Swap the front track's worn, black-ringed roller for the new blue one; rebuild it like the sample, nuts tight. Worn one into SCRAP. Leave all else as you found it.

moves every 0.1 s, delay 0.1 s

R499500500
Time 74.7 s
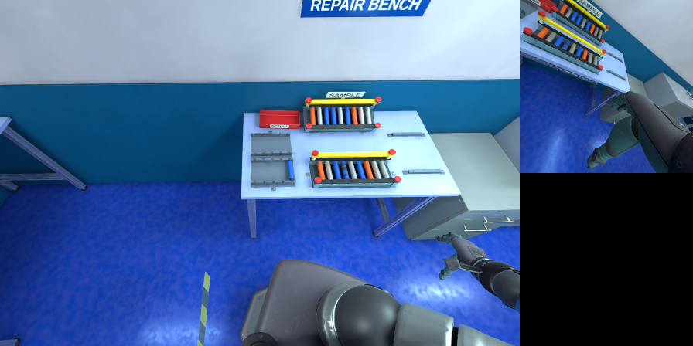C558 R642686285500600500534500594096t515488623i521606624m504606625r487607622l472604602e612565210

hold
Ri501500500r500489501l500498501
Ri502500500m501500500r500458494l502476507
R499499500m502500500r502436467l506446496
Rm502500500r503448447l507438468
Ri501500500r502475456l504461454
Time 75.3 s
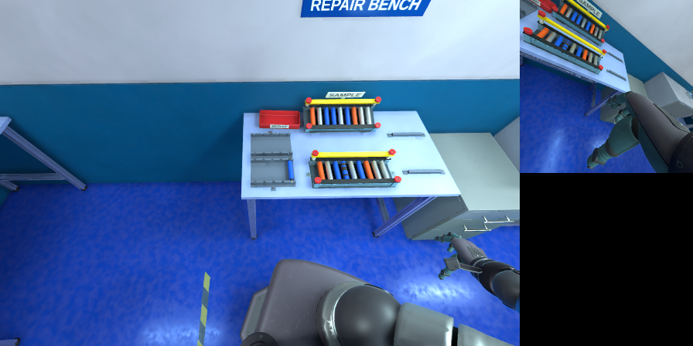C558 R642686285500600500534500594096t515488623i523605624m505606625r488551604l476564606e612565210

Rl502488462
hold
Rr500501495l501500494
Rl500500498 B504502500
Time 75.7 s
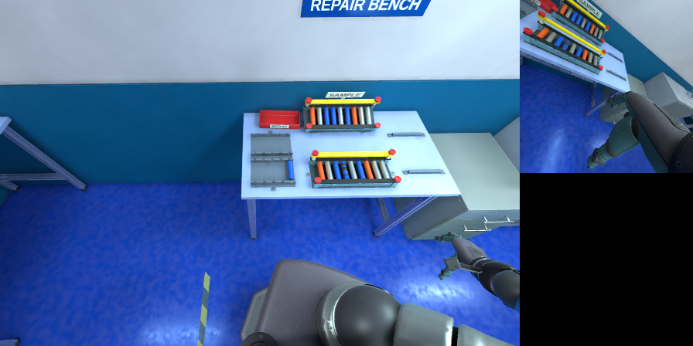C558 R642686285500600500534500594096t515488623i524605624m506606625r490539571l479539561e612564210

B515507500
B529514500
B542520500
B550523500
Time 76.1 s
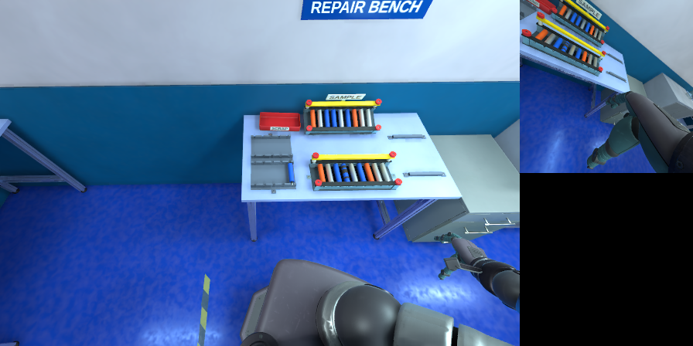C558 R642686286500600500534500594096t515488623i524605624m506606625r490540567l478539560e611565212

B553525500
B550523500
B542520500
B530514500
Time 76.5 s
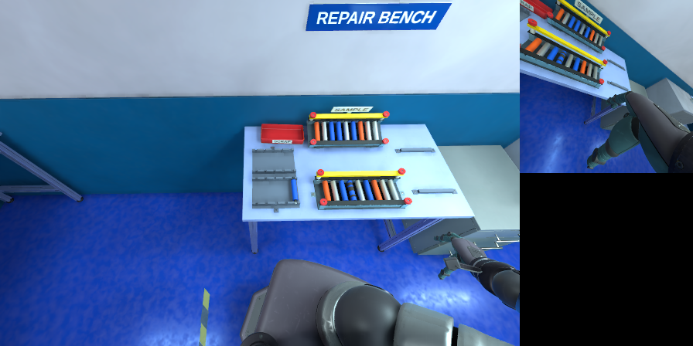C558 R642686284500600500534500594096t515488623i524605624m506606625r490540567l478539560e612564211

B516508500
hold
hold
hold
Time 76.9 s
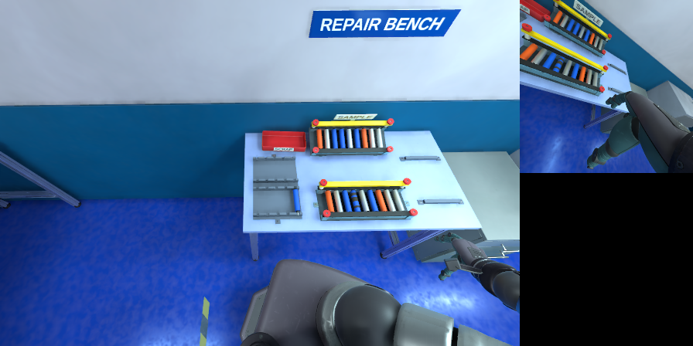C559 R642686284500600500534500594096t515488623i524605624m506606625r490540567l478539560e611564208

hold
hold
hold
hold
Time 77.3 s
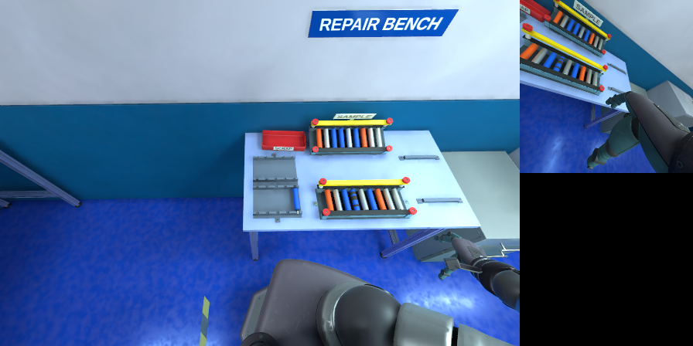C558 R642686285500600500534500594096t515488623i524605624m506606625r490540567l478539560e612565210

hold
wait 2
R499499500
Re497500501
hold
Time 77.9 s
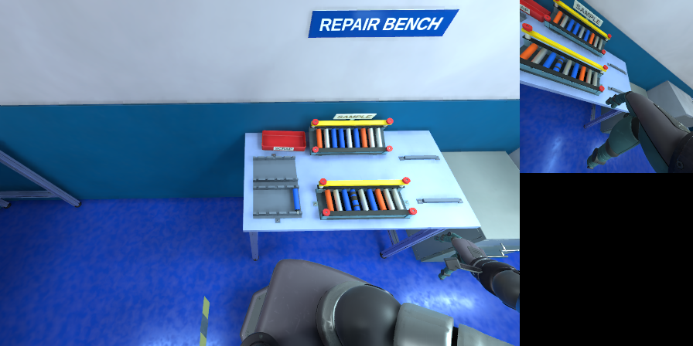C558 R642686285500600500534500594096t515488623i524605624m506606625r490540567l478539560e611564210

Re495501502
Re494500502
Re492501502
Re491501503
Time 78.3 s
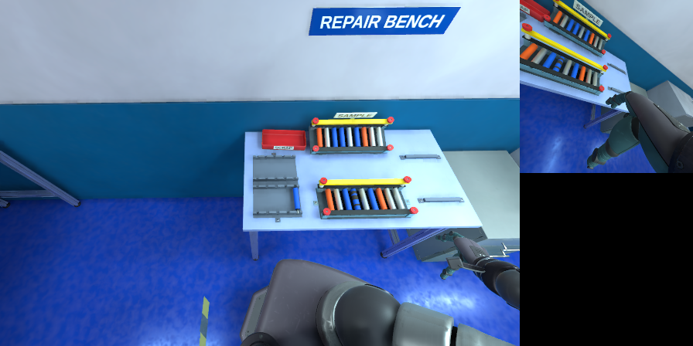C558 R642683285500600500534500594096t515488623i524605624m506606625r490540567l478539560e610562210

Re490501503
Re489502503
Re488502503
R499499500e487503504
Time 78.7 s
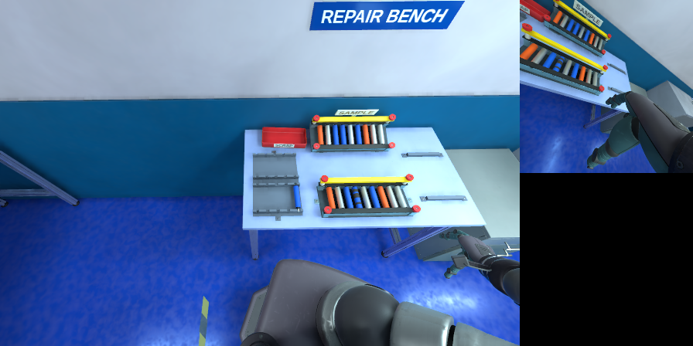C558 R642678285500600500534500594096t515488623i524605624m506606625r490540567l478539560e606558211

Re485503504
Re484504505
Re482505505
Re481506506
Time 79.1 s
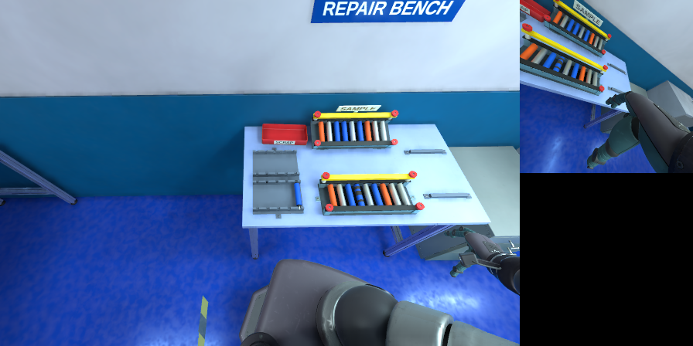C558 R642672285500600500534500594096t515488623i524605624m506606625r490540567l478539560e603553212

Re480507506
Re479508506
Re478509506
R499499500e477510507
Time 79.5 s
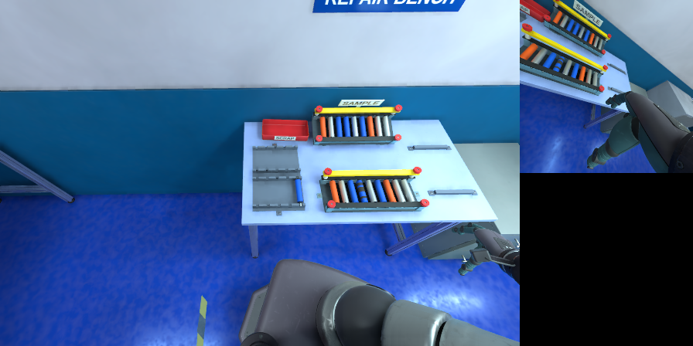C558 R642663285500600500534500594096t515488623i524605624m506606625r490540567l478539560e595546215

Re477511507
Re477512507
Re477513508
Re477514508
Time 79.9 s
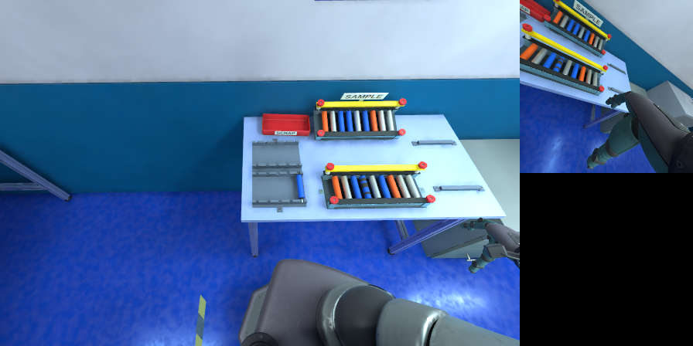C558 R642655285500600500534500594096t515488623i524605624m506606625r490540567l478539560e590541216

Re477515508
Re477516508
Re477516509
Re478517509
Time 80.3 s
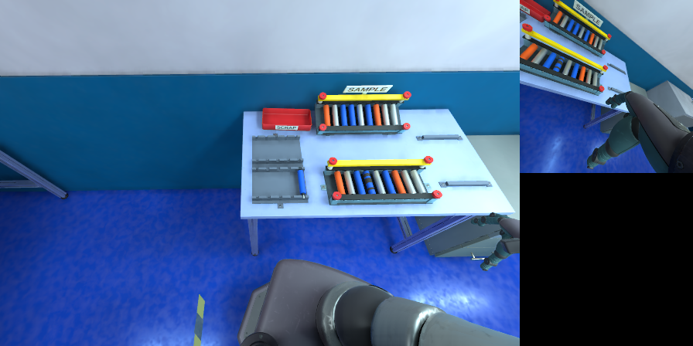C558 R642644285500600500534500594096t515488623i524605624m506606625r490540567l478539560e581536219

Re479517509
Re480518509
Re480518510
Re480519510
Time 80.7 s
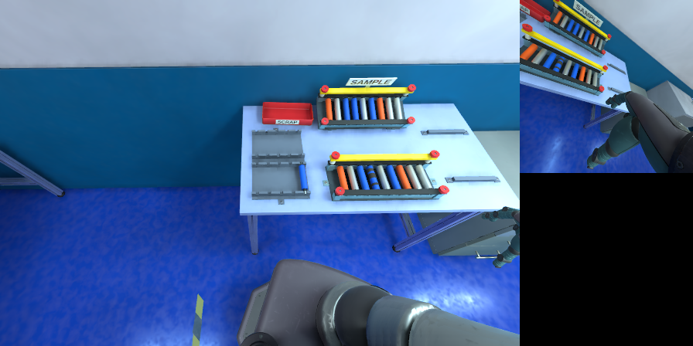C558 R642636285500600500534500594096t515488623i524605624m506606625r490540567l478539560e574533222

Re481520510
Re481521510
Re481521511
Re482522512
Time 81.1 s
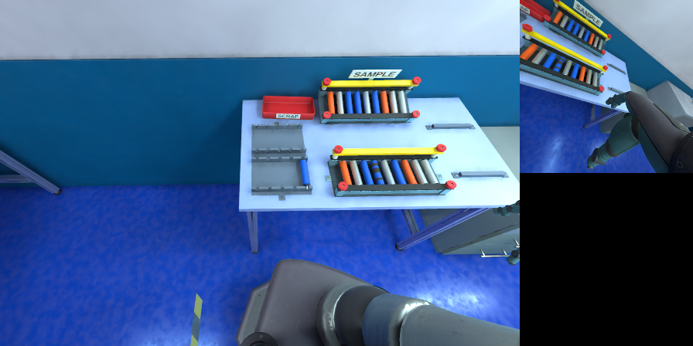C558 R642628285500600500534500594096t515488623i524605624m506606625r490540567l478539560e569530225

Re482522513
Re483523514
Re483523515
R499501500e484524515
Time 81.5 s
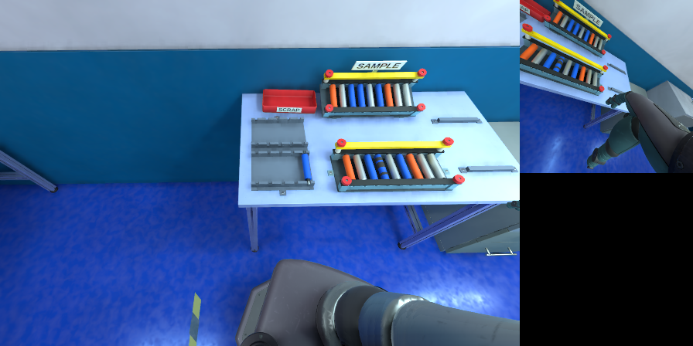C558 R643619285500600500534500594096t515488623i524605624m506606625r490540567l478539560e563528229

Re485525514
Re486526513
Re487526512
Re488526511
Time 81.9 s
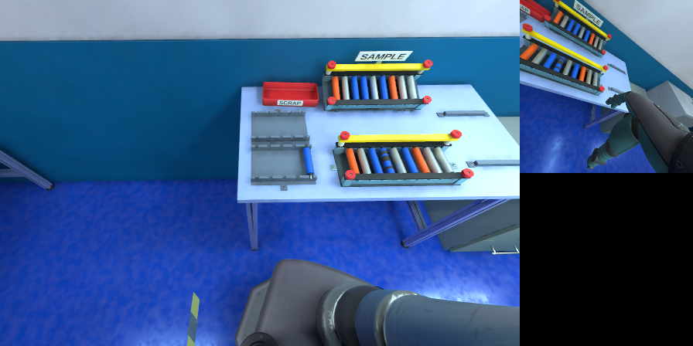C558 R642610285500600500534500594096t515488623i524605624m506606625r490540567l478539560e558526233

Re490525509
Re492522507
Re494520506
Re495518505
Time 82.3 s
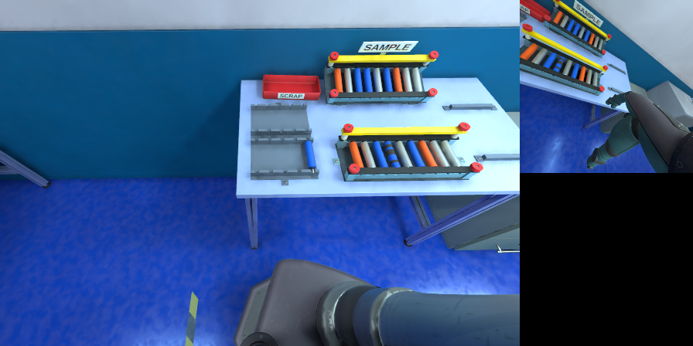C558 R642602285500600500535500594096t515488623i524605624m506606625r490540567l478539560e554526236

Re496517505
Re496515504
Re497513503
R500501500e498512502
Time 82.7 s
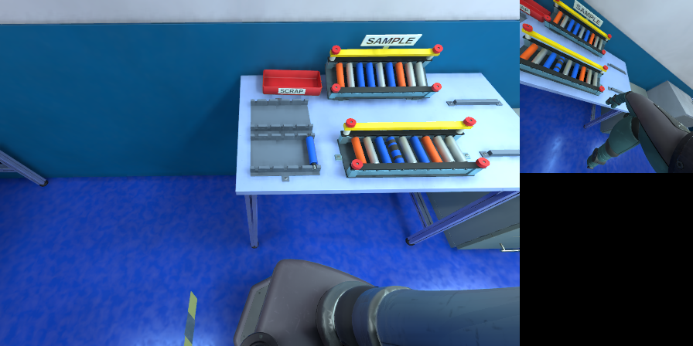C558 R642596285500600500535500594096t515488623i524605624m506606625r490540567l478539560e553526238

Re498510502
hold
Re499507501
hold
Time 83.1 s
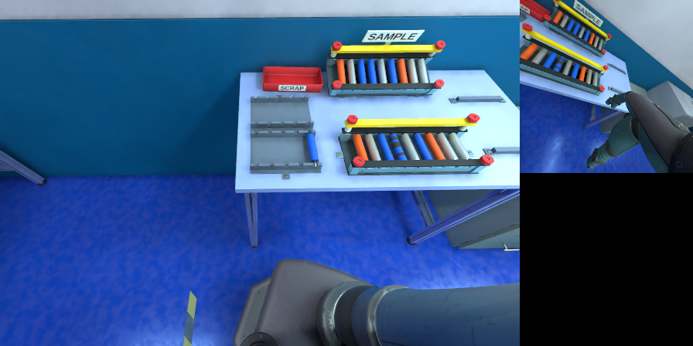C558 R642593285500600500534500594096t515488623i524605624m506606625r490540567l478539560e552527239

hold
hold
hold
R497502506500503500500t500504501i500494501m500495500
R493504515500506500500t500512501i500485501m500488500
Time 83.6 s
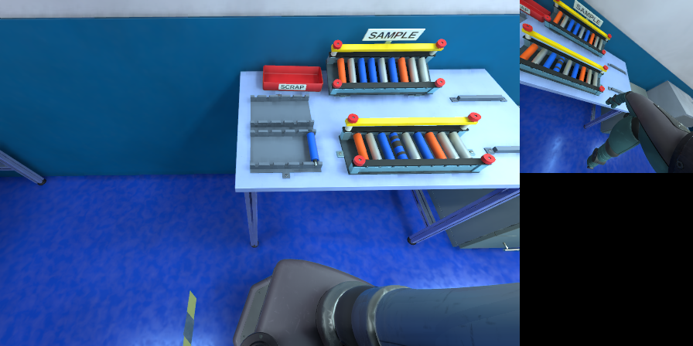C558 R642592285500600500534500594096t515488623i524605624m506606625r490540567l478539560e552527239

R486508531500512500500t500511501i500486501m500488500
R480512545500517500500t500513500i500489500m500488500e475501517
R474514554500522500500t500512500i500489500m500488500e472502515
R470516557500524499500t500513500i500489500m500488500e471502510
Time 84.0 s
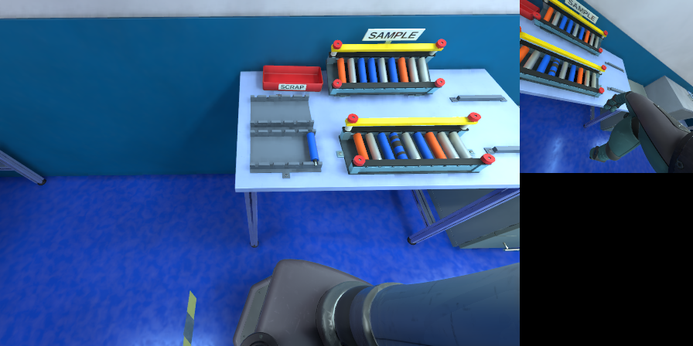C558 R639595294499600499546501589073t515502624i524589626m506592625r490540567l478539560e545527244

R465516557501526499500t500513500i500489500m500488500
R462516552501526499500t500510500i500495500m500490500
R459516548501526500500t500503500i500495500m500495500e475503506
R457516544500526500500t500502500m500496500e480503504
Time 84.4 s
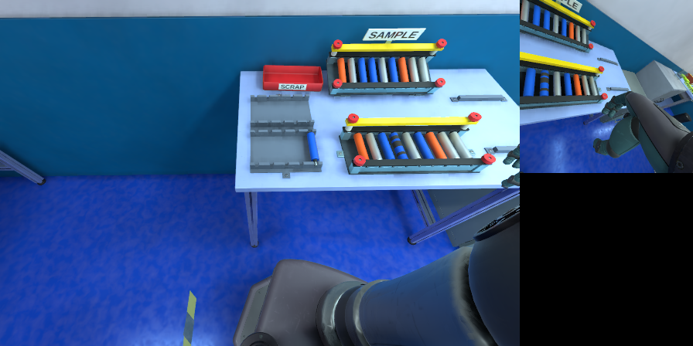C558 R628600312500600499569501572046t515516624i524577626m506577625r490540567l478539560e537527247

R454517539500526500500t500502500r500500499e484503502
R451517535501526500500t501514498i499493499m500493498r500500497l501500498e486502502
R448516530501526500500t500504499i500498499m500497499r500500499l501500500e487502503
R446516526501527499500t500499500i500501500m500501500e488502505
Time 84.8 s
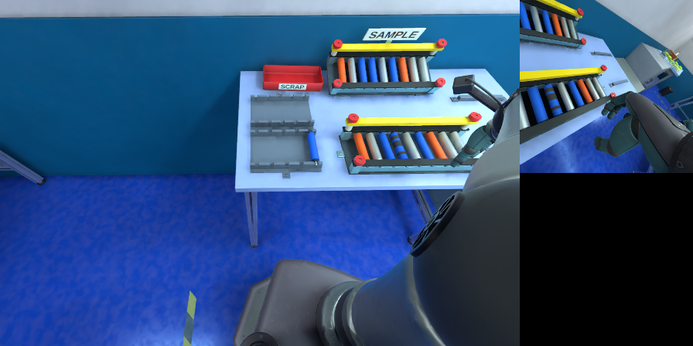C558 R613606325499600499586501550034t516523624i523572625m506572624r490540565l479539559e532528247

R443516521501527499500r500500501l500500501e487503507
R440516516501527500500e486504509
R437516511501527500500e484505509
R435517507500526500500e484505510
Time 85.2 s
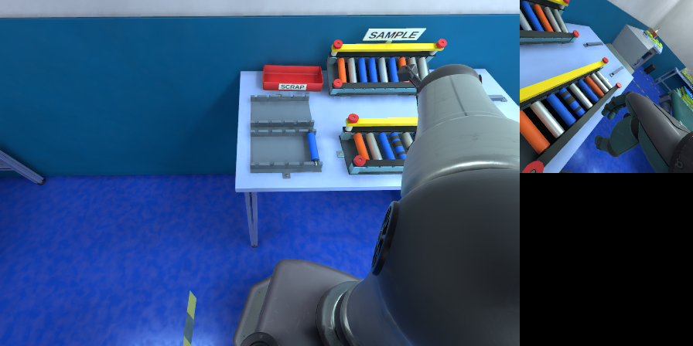C558 R597610331500600500596500527040t515519624i523574625m506575625r490540566l479539560e528529249

R439519506500524500500e487505513
R447521506500520500500e495504517
R462524509500515501500e504502521
R477524511500509501500e512500522
